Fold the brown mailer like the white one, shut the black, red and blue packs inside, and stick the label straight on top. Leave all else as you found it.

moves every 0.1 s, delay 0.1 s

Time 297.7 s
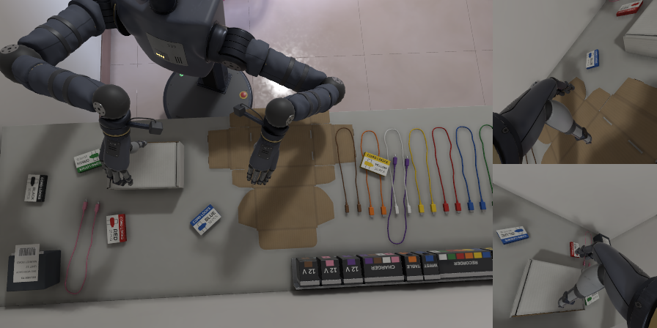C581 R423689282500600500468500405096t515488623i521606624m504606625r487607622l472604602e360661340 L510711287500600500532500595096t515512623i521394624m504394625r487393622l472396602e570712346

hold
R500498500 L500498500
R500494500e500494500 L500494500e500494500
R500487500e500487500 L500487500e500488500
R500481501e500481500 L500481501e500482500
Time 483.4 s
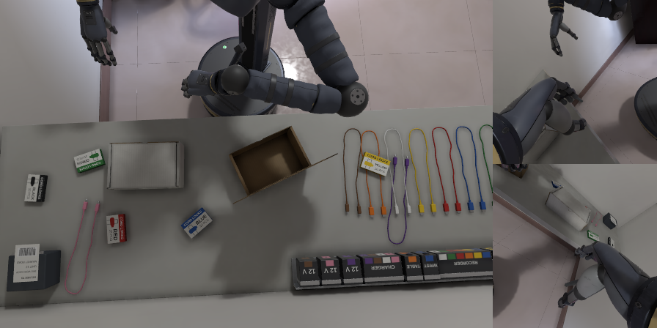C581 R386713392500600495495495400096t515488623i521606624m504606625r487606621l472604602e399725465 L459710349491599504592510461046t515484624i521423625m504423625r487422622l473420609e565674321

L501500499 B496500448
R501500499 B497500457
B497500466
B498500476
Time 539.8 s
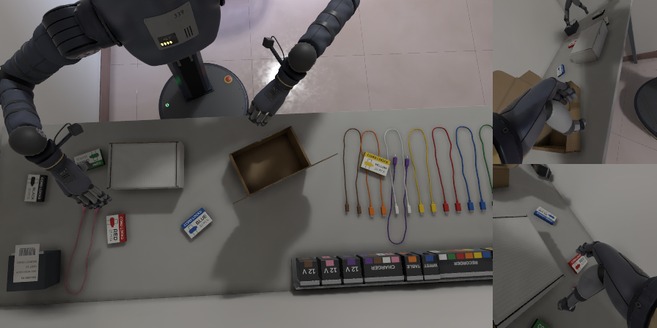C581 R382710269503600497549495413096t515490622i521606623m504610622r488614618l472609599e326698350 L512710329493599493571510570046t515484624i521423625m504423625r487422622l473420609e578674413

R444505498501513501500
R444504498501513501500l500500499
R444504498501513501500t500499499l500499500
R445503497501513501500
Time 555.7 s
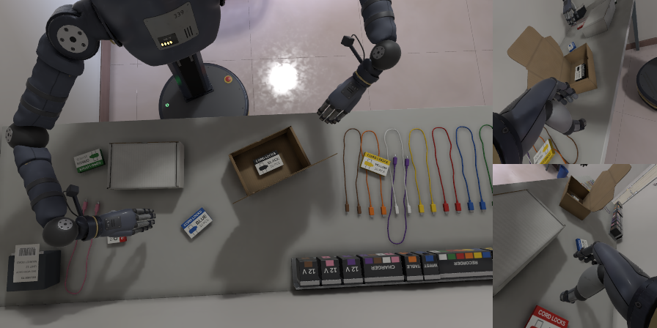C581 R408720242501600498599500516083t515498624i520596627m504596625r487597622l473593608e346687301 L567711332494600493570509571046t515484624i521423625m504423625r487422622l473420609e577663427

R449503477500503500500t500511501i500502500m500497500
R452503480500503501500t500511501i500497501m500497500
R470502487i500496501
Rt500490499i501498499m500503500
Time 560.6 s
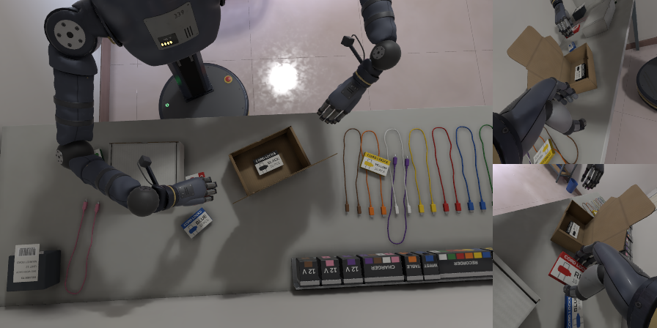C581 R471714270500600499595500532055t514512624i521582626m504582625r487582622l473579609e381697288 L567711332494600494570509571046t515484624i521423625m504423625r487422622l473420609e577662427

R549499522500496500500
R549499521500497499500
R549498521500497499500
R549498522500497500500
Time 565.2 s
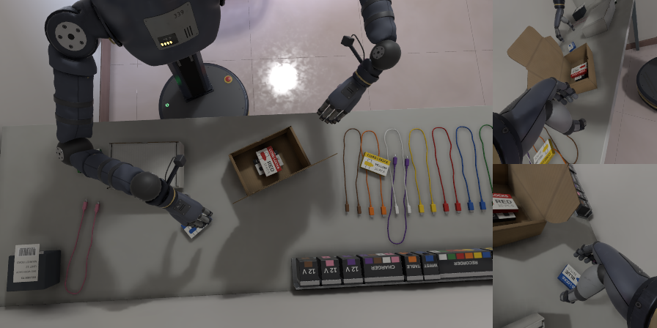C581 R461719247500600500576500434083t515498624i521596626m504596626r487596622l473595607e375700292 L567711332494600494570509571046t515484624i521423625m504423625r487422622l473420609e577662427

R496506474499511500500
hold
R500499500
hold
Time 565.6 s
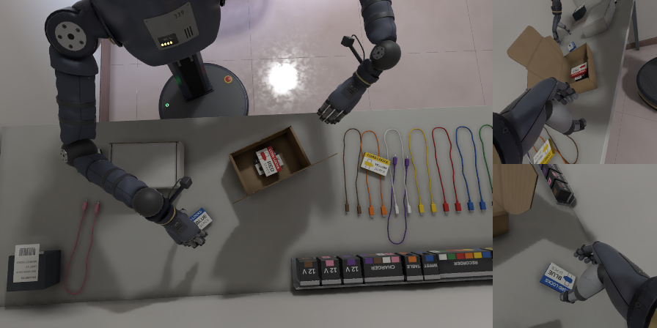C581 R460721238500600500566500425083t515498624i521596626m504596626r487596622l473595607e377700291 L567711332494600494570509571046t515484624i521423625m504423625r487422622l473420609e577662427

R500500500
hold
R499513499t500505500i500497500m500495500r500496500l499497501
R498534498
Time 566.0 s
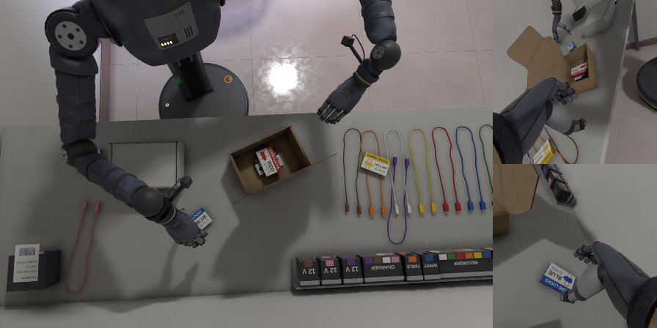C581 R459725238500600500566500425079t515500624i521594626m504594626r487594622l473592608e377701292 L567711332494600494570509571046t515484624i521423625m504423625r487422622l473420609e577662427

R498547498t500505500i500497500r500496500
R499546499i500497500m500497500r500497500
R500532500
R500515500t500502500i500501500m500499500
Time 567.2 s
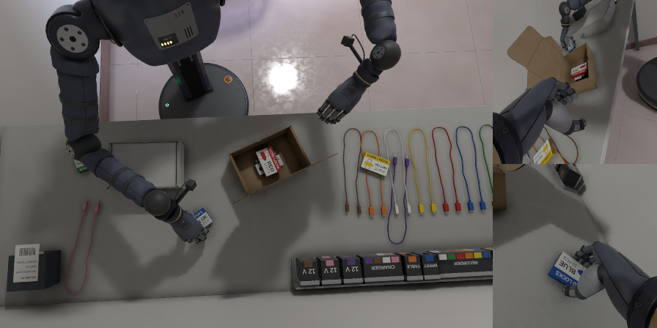C581 R459741237500600500566500425057t516510625i521582626m504581626r487580622l472578610e376707297 L567711332494600494570509571046t515484624i521423625m504423625r487422622l473420609e577662427

Rt500509499i500502499m500500499
Rt500515499i500501500m500497499
Rt500512499i500497500m500496499
Rt499512499i500494500m500494499r501498499l500498500
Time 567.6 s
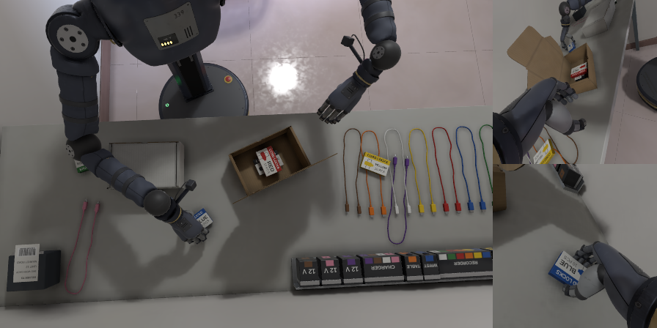C581 R459741237500600500566500425056t516513624i521584625m504583625r487582622l473581610e376707297 L567711332494600494570509571046t515484624i521423625m504423625r487422622l473420609e577662427

Rm500493499
hold
hold
R500484501
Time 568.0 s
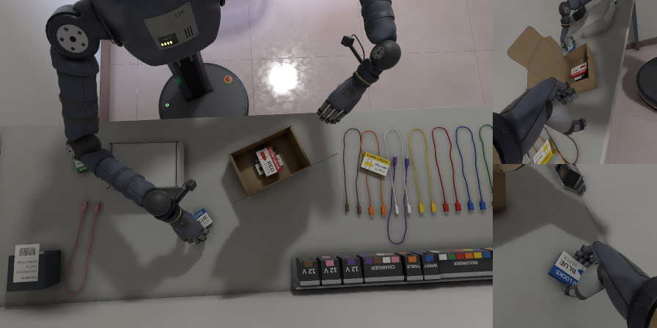C581 R459741237500600500566500425055t516513624i521584625m504582625r488582621l473580609e376707297 L567711332494600494570509571046t515484624i521423625m504423625r487422622l473420609e577662427

R500468501
R501454502
R502451506500501500500
R503456520501502500500
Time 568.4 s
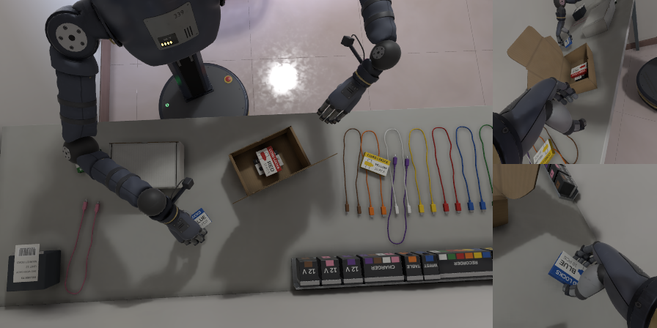C581 R459724238500600500566499425055t516513624i521584625m504582625r488582621l473580610e377702293 L567711332494600494570509571046t515484624i521423625m504423625r487422622l473420609e577662427

R505467534501503500500
R509480545500504500500
R513489550500504501500
R520494549500504501500
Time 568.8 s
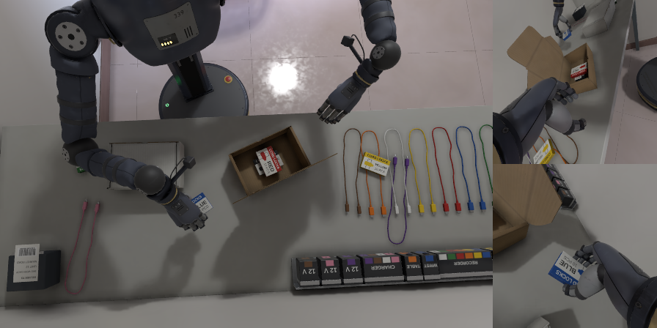C581 R464714258500600499561500421055t516513624i521583625m504582625r488582621l473580610e378703293 L567711332494600494570509571046t515484624i521423625m504423625r487422622l473420609e577662427

R528496545501505500500
R536497539501505500500
R542498533500505500500t498512499
R546498527500504501500e550500499
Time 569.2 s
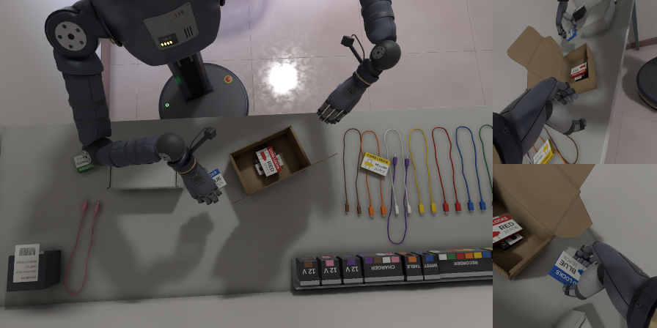C581 R480713274500600500555500416055t515513624i521583625m504582625r488582621l473580610e394706293 L567711332494600494570509571046t515484624i521423625m504423625r487422622l473420609e577662427

R548499524501504501500e551497501
R549499521500504500500e549490499
R550500519500504500500e544479494
R550500518500504500500e542469491
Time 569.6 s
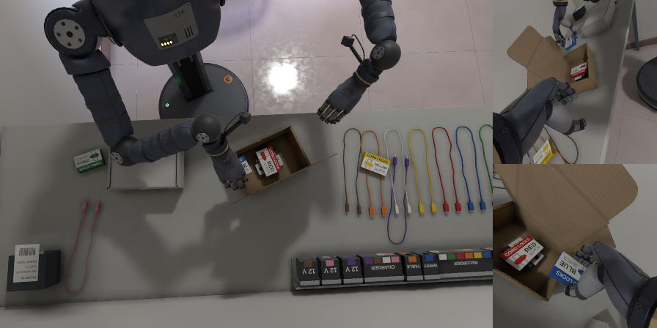C581 R498713282499600500550501414055t515513624i521583625m504582625r488582621l473580610e415701292 L567711332494600494570509571046t515484624i521423625m504423625r487422622l473420609e577662427

R550500518500505499500e541466493
R549504518500505499500e542472501
R545511516500504499500e538480507
R530528511e521487504
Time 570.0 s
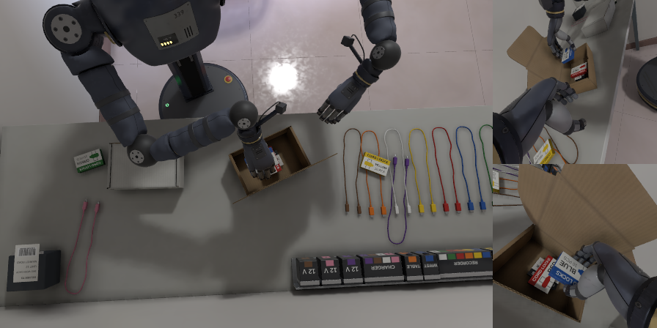C581 R521716290500600500544500410055t515513624i521583625m504582625r488582621l473580609e433689292 L567711332494600494570509571046t515484624i521423625m504423625r487422622l473420609e577662427

R514542505500501500500e505497501
R503542500e497507502
R499533500t500509499i500497500m501496500r500499500e495512504
R499518500500500499500t500503500i500499500m500499500
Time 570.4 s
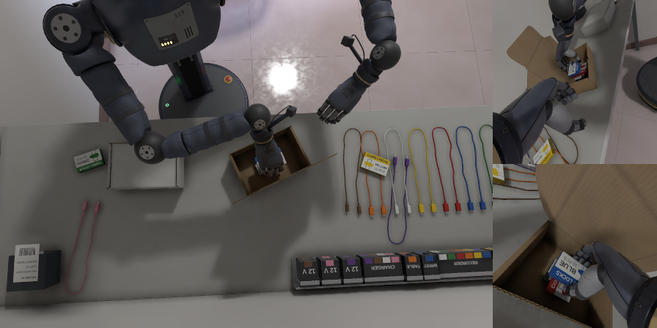C581 R523731291499600500543500410055t515513624i521583625m504582625r488582621l473580610e434690294 L567711332494600494570509571046t515484624i521423625m504423625r487422622l473420609e577662427

Rt500499500i500501500m500501500r500501500l500501500
Rt500498500i500502500m500502500r500502500l500503500
Rt500497500i500504500m500503500r500504500l500504500
R499500500t500496500i500505500m500504500r500505500
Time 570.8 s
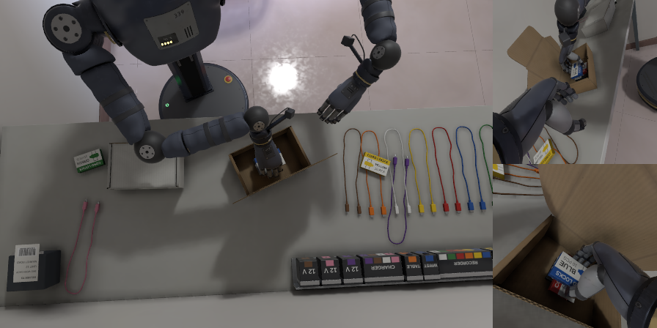C581 R523733291500600500543500410061t515510624i521586625m504585625r488585621l473583610e433691294 L567711332494600494570509571046t515484624i521423625m504423625r487422622l473420609e577662427

Rt500493500i500505500m500505500r500506500l500507500
Rt500495500i500502500
hold
Rl500503499
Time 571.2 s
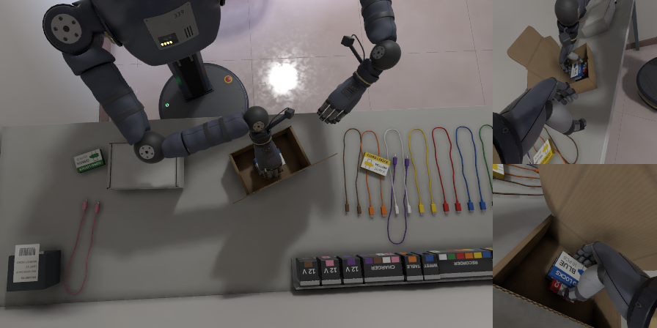C581 R522733291500600500543500410070t515504625i521590625m504589625r488590621l473588609e433692294 L567711332494600494570509571046t515484624i521423625m504423625r487422622l473420609e577662427

hold
hold
R500478500e503488495 L494501493501503498500t500496500i500501500m500501500r500502500l500501500
R500455500t500504500i500496500m500496500r500496500l500496501e505469487 L487503486502506497500t500492499i500504500m500502500
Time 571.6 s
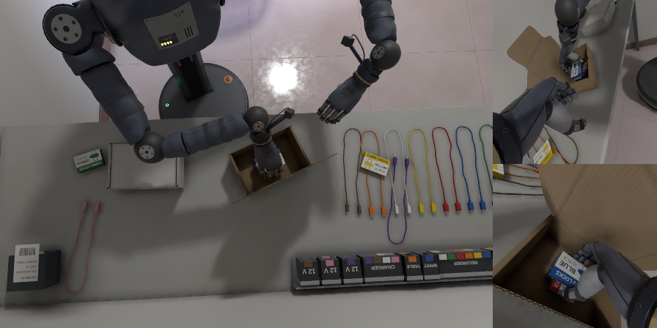C581 R523727291500600500543500410071t515504624i521589625m504589625r488590621l473592608e433690293 L566711330495600495572507569044t515483624i521423625m504423625r487422622l473421609e577664426

R500445499t500512500i500488500m500488500r500488500l500488501e506463486 L484504483502507497500t500497500i500501500m500501500
R499447498499500500500i500488500m500488500r500488500l500488501e504462487 L485504483502506497500t500502500
R499446499497500499500t500511500i500488500m500488500r500488500l500490500e504460489 L485504483502506497500
R499446497496500498500t500510500i500489500m500489500r500489500l500491499e502463491 L484504483502507498500
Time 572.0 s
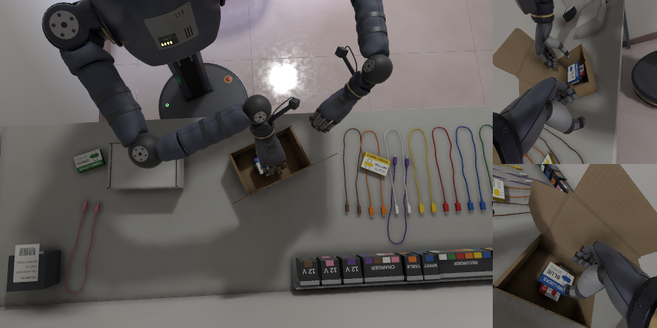C581 R522707290501600498543498410047t515515625i521577626m504577625r488577621l473579610e436673287 L560713323498600498578503563043t515482624i521424625m504424625r487423622l473421609e578671416

R499447497496500498500t500509500i500495500m500495500r500495500l500497500e502466494 L484504483502507498500
R498447496496500498500t500503500i500495500m500495500r500495500l500496500e500459494 L484504483502506497500
R498446496496500498500t500503500i500498500m500498500r500498500e498448495 L485503483502506497500e500506486
R499447494496499499500t500503499i500496499m500497499r500497500l500496500e497452498 L485504484502507497500e498506475
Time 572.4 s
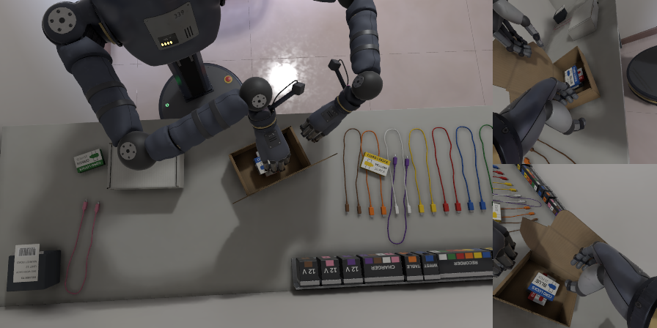C581 R522684288504600492543491410032t515522625i521569626m504569626r488570622l473573609e436655285 L554715316502600501583498555044t515483624i521424625m504424625r487423622l473421609e578675405

R503451487495497499500t500503500i500498500m500498500e497465500 L485503483502507497500
R509457478494494498500t500503500i500498500e498475501 L484504483502507497500
R515470466494490498500t501506499i500497500m500498500e495486499 L485505483502506497500
R517481461494489499500t500501500i500501500m500501500e496492499 L486504484501506498500
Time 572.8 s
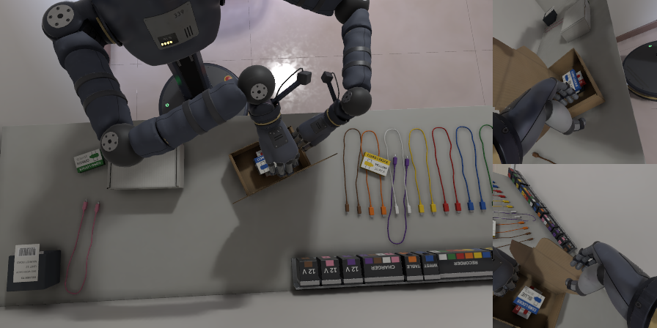C581 R526666279507598484551483415025t515527624i521566625m504567625r488568621l473571609e435643285 L548716309507600503588493547044t515483624i521424625m504424625r487423622l473421609e576678393

R512491473496492499500t500499500i500501500m500501500 L491502491501504499500
R505497490i500502500m500501500 L497500497
hold
hold
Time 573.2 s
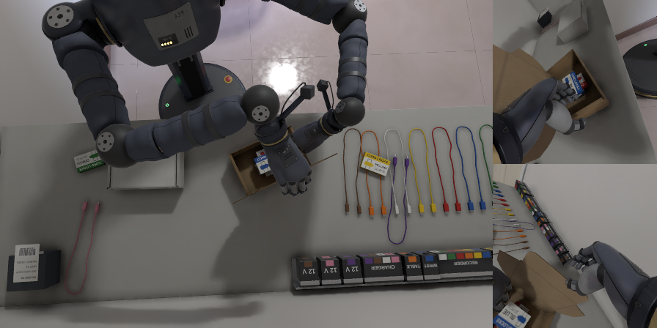C581 R529663272509598481556479420027t515526624i521568625m504568625r488568621l473571609e434643285 L545717307508600504590491543044t515483624i521424625m504424625r487423622l473421609e575679389

hold
hold
R499501499
hold
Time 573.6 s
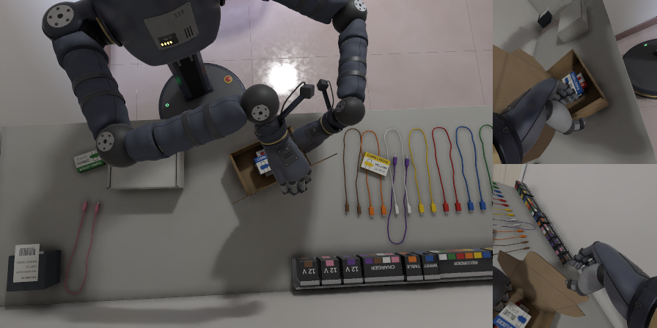C581 R529664272509598481556479420027t515526624i521568625m504568625r488568621l473571609e434643285 L545717307508600504590491543044t515483624i521424625m504424625r487423622l473421609e575679389

hold
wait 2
R499520500t500505500i500496500m500495500r500495500l500495500 L499519500
R499538500 L499538500
R499544500i500496500m500495500r500495500l500495500 L499548499
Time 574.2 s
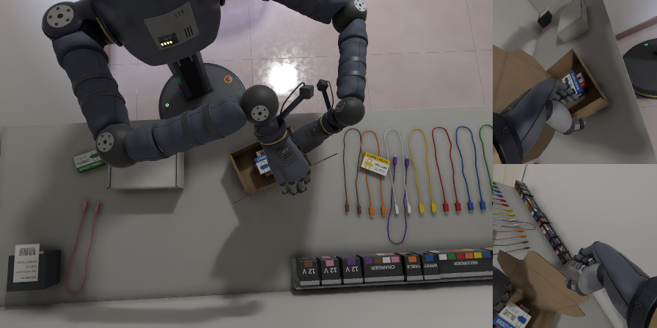C581 R529669272509598481556479420023t515528624i521566625m504566625r488566622l473568610e433648284 L545722307508600504590491543044t515483624i521424625m504424625r487423622l473421609e575682390

R500535500t500504500i500495500m500495500r500495500l500495500 L500546499t500502500i500497500m500497500r500497500l500498500
R500521501t500504500m500495500r500495500l500495500 L499540500
Rt500504500i500495500m500495500r500495500l500494500 L500531501m500498500
Rt500504500i500495500m500495500r500495500l500494500 L500518501
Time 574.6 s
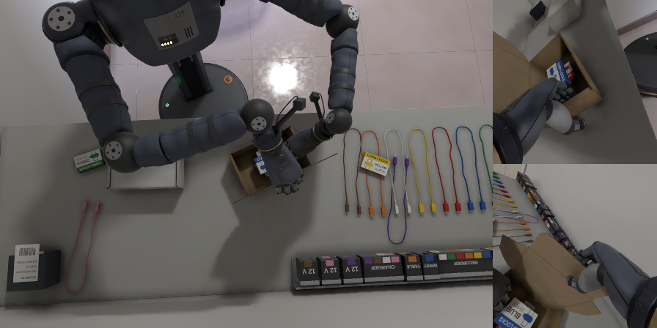C581 R529681272509598481556479420012t515533624i521561625m504560625r488560622l473562610e432654283 L545740307507600504590492543047t515484624i521422625m504422625r487421622l473419609e572688390

Rt500504500i500495500m500495500r500495500l500494500 Lt500501500
Rt500504500i500495500m500495500r500495500l500494500 Lm500498501
Rt500504500i500494500m500495500r500495500 L502512501m500497501
Rt500504500i500494500m500496500 Li500496502m500496501
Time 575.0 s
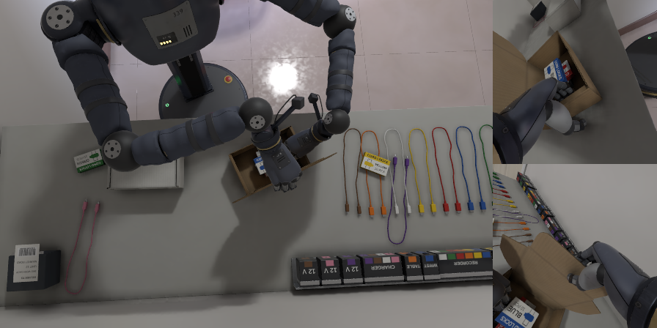C581 R528681273510598481556479420002t515537624i521555626m504554626r488554622l473554610e432654283 L545741306506600502590494543046t515485624i521424624m504424624r487421622l473419609e572689391

Rt500505498i500497498m500499499r500495500l500496500 Li500495502
Rt501516494i499492496m500497498 Lm500495502
Rt503525488i499487493m500495496 Li500494501
R502501497t503527487i499486493m501494496r501495498 Li500493501m500496501
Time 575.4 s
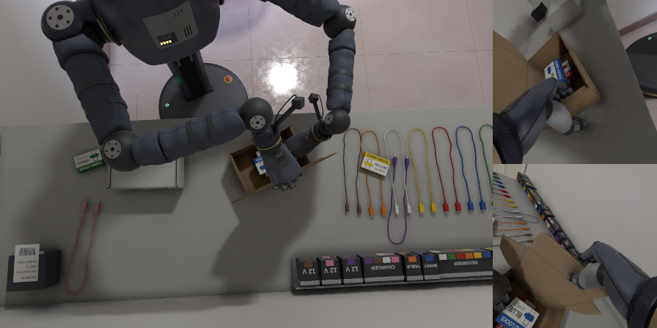C581 R528681273509598481556479420000t515539624i521554625m504552625r487550622l473550610e432654283 L545741306505600502590494544046t515485624i521424625m504422625r487421622l473419609e572689391

R503501497t503526488i499485493m501493496
Ri498484493r501494497l500499499 Li500492501m500495501
Rm500493497
Li500491502m500495502
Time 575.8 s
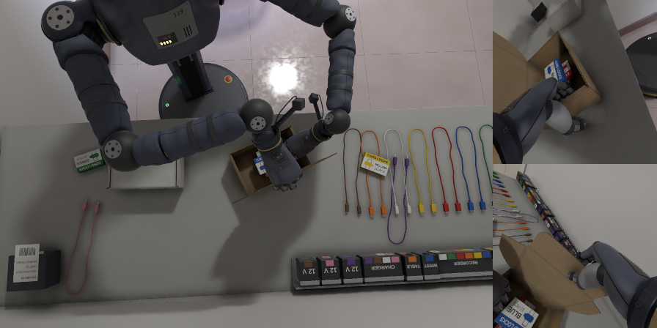C581 R528681272509598481556479420000t516540624i523553625m504551624r487549622l473550609e432654283 L545741306505600502590494544047t515485624i521424625m504422625r487421622l473419609e572689391

hold
R502501500498500499500 Li500490501
R501502502492501496500e496499498 Li500490501
R499503505486501494500
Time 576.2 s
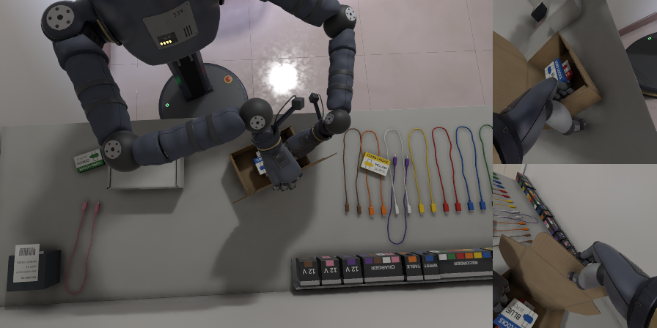C581 R528681273513596474555471421000t516540624i523553625m504551625r487549622l472550609e431654283 L545740306505600502590494544048t515485624i521423626m504421626r487421622l473419609e572688391

R498503507483500493500 Li500489500
R499505507483500492500t502526488l502499500 Lm499496501
R499506505483500492500 Li500489500
R499507505483500492500e499505500 Li500488501e499503500
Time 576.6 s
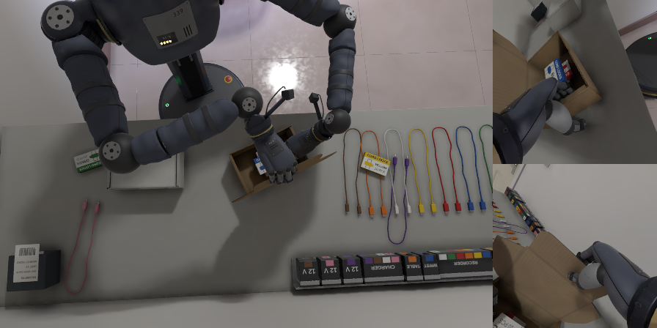C581 R527681275522586454551449430000t516540624i523553625m504551625r487549622l473551610e430656282 L545740307506600502590494544048t515485624i521423625m504421625r487421622l473419609e572688391

R500508504483500492500e502504501 Li500488501
R500509504483500492500 Le500500499
R500510503482500492500 Lm500497501
R500511503482500491500i496484493m501494497r502494497l502497498 Li500487500
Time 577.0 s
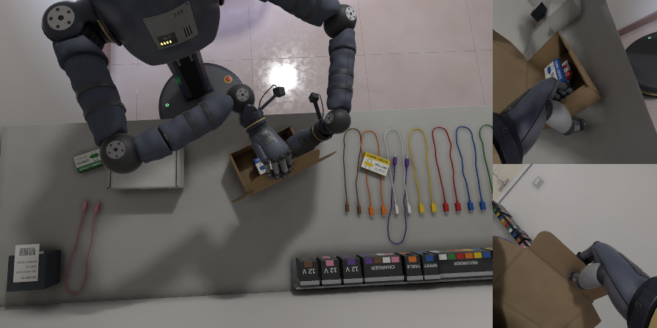C581 R526682277531568434544428446000t516540624i523553625m504551625r487549622l473551610e430657282 L545740307506600502590494544048t515485624i521423626m504420625r487421622l473419609e572688391

R500513504483500491500
R500514504483501492500 Lm500498501
R499515503483501492500
R500517502483500492500t503524489i502485494l503498499e506523506
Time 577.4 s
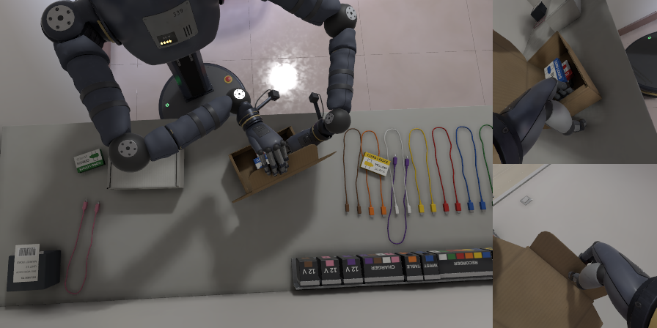C581 R525684279539542418532410470000t515541623i518554625m505552625r488550622l472552609e433662284 L545740307506600502590494544049t515485624i521422625m504420625r487421622l473419609e572688391

R500519501483500492500e505528507 Li501487500m500499501
R501521500484500492500e505532509
R503523498484500492500t501523490i498482492m500492496r501492496l501499499e503534510
R504524496484500492500e503535512 Li501486500
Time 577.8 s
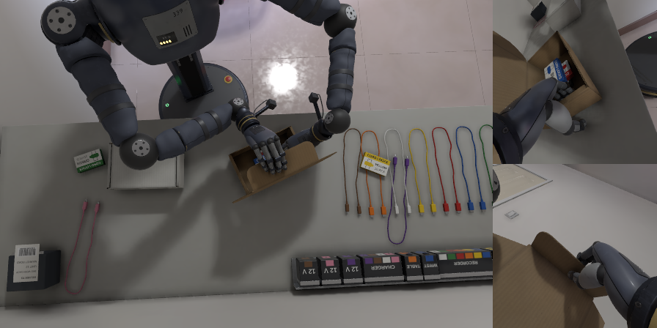C581 R525688280542518411522403491000t516542623i521555626m504553625r488550622l475550608e434674287 L545740307506600502590494544049t515485624i521421625m504420625r487421622l473419609e572688391

R504525494484500492500r501493496l498501500e503533513
R504522493487500494500t502515494i502487495m500494498r501496498l499501500e500531512 Li500488501
R502512496497500499500t501504499i502496499m500499500r500499500l501500500e494522506 Li500490501
R500503499507500503500t501500500i501501500m501500500r500501500l501500500e488513499 Lm500499501
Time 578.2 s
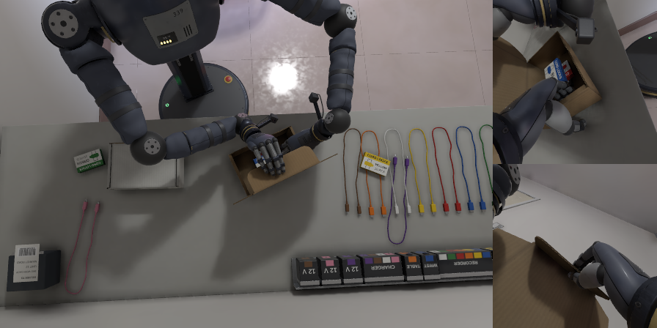C581 R525692279543500410514401507000t515540624i518556626m503554626r487551622l474551608e434684291 L545740307506600502590494544051t515485624i521418625m504420625r487421622l473419609e572688391

R500496501512500505500t500498500i501502500m501502500r500502500l501502500e486508496 Li500492501
R501492500513500506500t500497499i500502499m501503499r501504500l500504500e486506496
R501489499514500507500t500494499i500504499m500505499r500506500l500507500 Li500492501m500499501
R501488500515500507500t500495500i501503499m500505499r501506499l499507501 Li500493500m500500501
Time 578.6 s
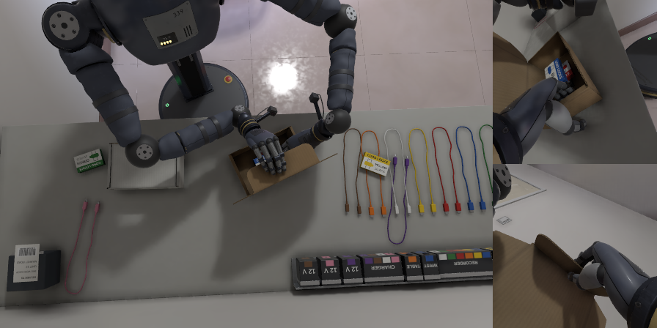C581 R525689280542518411522403491007t515538623i518560626m504558626r487555623l474555608e429686289 L545740307505600502590495543050t515485624i521419626m504421626r487421622l473419609e572688391

R499485504516499507500t500487501i502511499m500511499r501515499l499512501
R495482511515499507500t500493501i503506500m500506500r500509499l499509501 Li500494500
R489479523512500506500t500488500i502510500m500510500r500512500l499513500e502492497
R487481528509500505500i501505500l500510500e506493500
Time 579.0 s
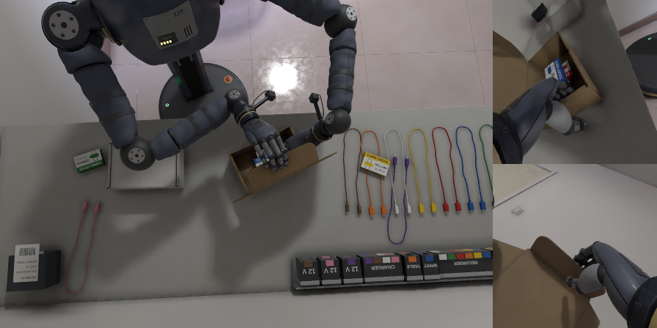C581 R521681288540541418532410470030t515525624i521570625m504569625r488570622l473569609e428683287 L545740306505600502590495543049t515485624i521420626m504422626r487421622l473419609e572688391

R493489517t500494500l500508500 Li499494500m500499500
Ri500501500
Li499495500m500499500
R501502498
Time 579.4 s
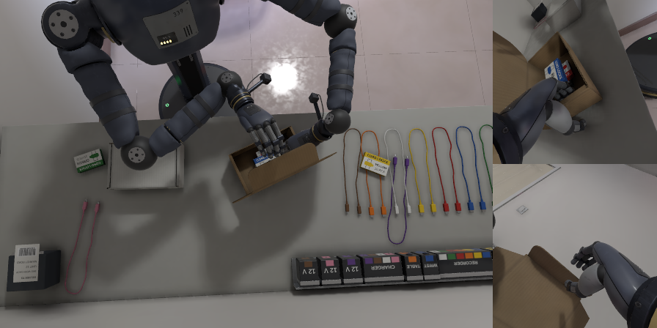C581 R520679290539544419533411468036t515521624i521573625m504572625r488573622l473575609e429682287 L545741306505600502590495543049t515485624i521420625m504422625r487421622l473419609e572688391

R500500501502500500500 L502505501t500503500i499493501m500495501r500498500l500497500
R496495507506500502500 L502484501
R491490510510500503500t500501500r500498500l500498500 L501461501m500495500r500498500
R485490506511499502500t501509499i500496500m500498500 L500444500i500502499m500499499
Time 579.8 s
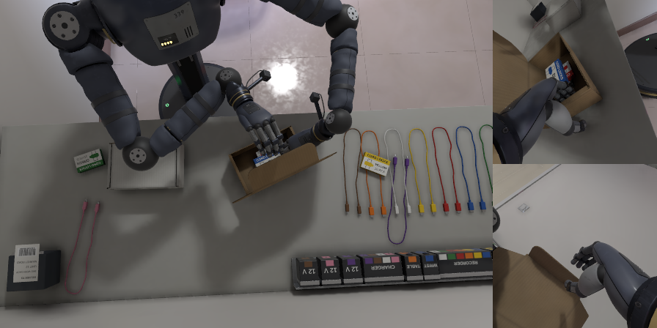C581 R518677293538551423535415461036t515521624i521573625m504572625r488572622l473575609e430683288 L545733307507600504590492543057t515487624i520413626m504417626r487419622l473416609e574685391

R481493498512498500500t500501500i500499500m499500500 L500444501500498500500t500493500i501502499m500507499r500506500l500507500
R480496489512498498500t501511498i500495499m500497499e477502491 L506452501501492504500t500489500i501509499m500512500r500511500l500511500
R481498485512497497500t499498500i500499500m500499500e474502491 L512463501501486507500i500512500m500512500r500507500l500506500
R482498485512497497500e472503492 L516475502501484509500t500497500i500512500m500505500r500505500l500505500
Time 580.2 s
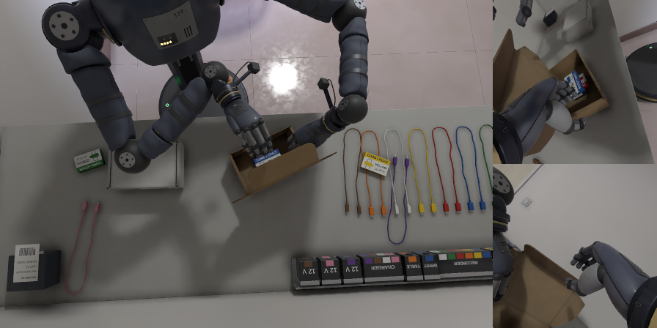C581 R510675290542563434535422448025t516529623i521569625m504570625r488571622l473573609e421684284 L547713307502600505585496553039t515479624i521421625m504427625r487427622l473425609e576678392

R482498485512498498500t499495501i500501501m500500501 L516482502501483509500t500498500i500505500m500503500r500502500
R481498485512498497500 L515485503501483510500i500504500
R480499485512497497500 L514486503501483510500t500496500i500502500m500502500r500501500
R480498485512497497500 L515487502501483509500t500501500i500500501m500501500
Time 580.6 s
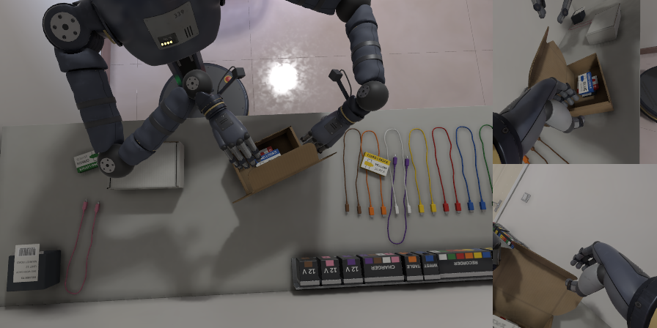C581 R502675284546572448535431436031t515524624i521570626m504570626r488571622l473573609e409686282 L554705308486599504569507572032t515477624i521429625m504430625r487429622l473427609e578676398

R481498485511498497500e470500496 L515487502501483509500t500495500i500502500m500502500
R481499485511498497500 L515486503500483509500t500501500i500501500m500499500
R481498485512497497500 L515487503500483509500m500499500
R482499485512497498500 L514487503501483509500t500502500m500499500
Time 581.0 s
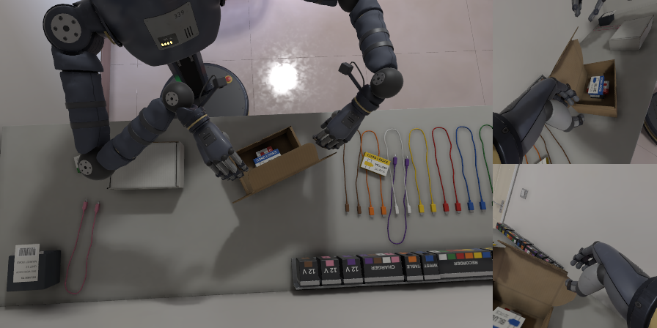C581 R495674278551577463535442426031t515524624i521570626m504570626r488571622l473573609e396686281 L560699309472596500547514587031t515476624i521430625m504430625r487429622l473427609e578674406

R483501484512498498500 L514487502501484509500e502489515
R485502483512498497500 L514488501501483509500
R488503483512498497500 L513488500501483509500
R490505483512497497500 L511489498500483510500
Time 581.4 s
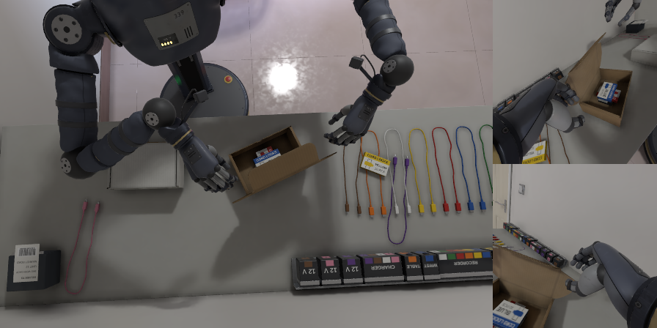C581 R488675271556581481536456418031t515524624i521570626m504570626r488571622l473573609e385687282 L565693309459591492519517597032t515477624i521430625m504430625r487429622l473427609e579670412

R492506482512497497500 L511491495500483509500
R493509481512498497500 L510492493501483509500
R495510481511498497500 L508492490501483509500
R498511480511497497500e488500503 L507494488501483509500
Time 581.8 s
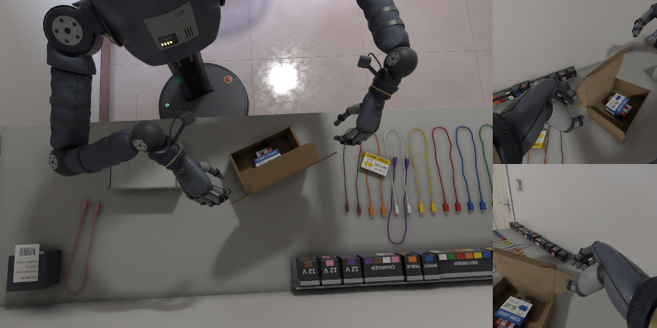C581 R486678265559580495537468413031t515524624i521570626m504570626r488571622l473573609e377688284 L569690306451585482495517598032t515477624i521430625m504430625r487429622l473427609e579668415

R500512480512497497500e491499502 L507495486500483509500
R501514480512498497500 L506496484500483509500
R501514480512498497500 L505497483501483509500
R501514480511498497500 L504497483501483510500
